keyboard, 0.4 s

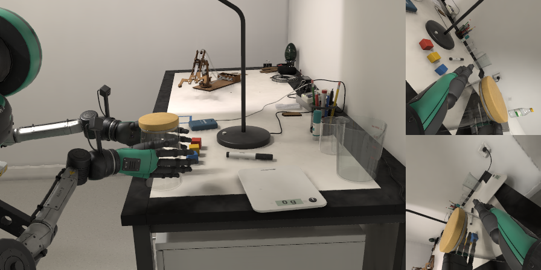R -127 385 988, 29 0 96, 93 24 -28, 28, tips 56 104 75, 27 141 100, 5 153 102, -17 145 98, -39 120 89. L -124 382 1009, 58 0 -81, -79 -23 -57, 28, tips 56 -104 75, 27 -143 97, 4 -151 105, -18 -145 97, -39 -121 88. Camera 503, -1 35 94, 100 4 0

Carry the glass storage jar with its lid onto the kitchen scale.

R> a1 f3 w24 x1 L> d7 f4 s25
